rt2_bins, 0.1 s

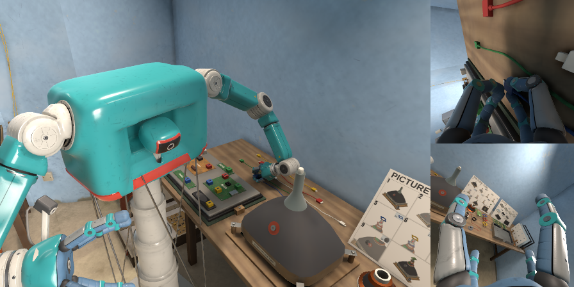R 438 -320 453, 53 84 -7, 85 -53 1, 126, tips 0 -73 123, 72 0 123, 0 72 123, -72 0 123. L 95 544 15, -82 8 -57, 48 65 -60, 9, tips 0 18 121, 5 0 114, 0 -4 114, -18 0 122. Base. Camera 742 -454 801, -59 65 -47, 74 67 0

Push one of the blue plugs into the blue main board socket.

0 128 128 128 128 128 128 0 128 128 128 128 128 128 128 128 128 128 128 128 128 128 128 128 128 128 255 128 128 128 128 128 128 128 128 128 128 128 128 128 128 128
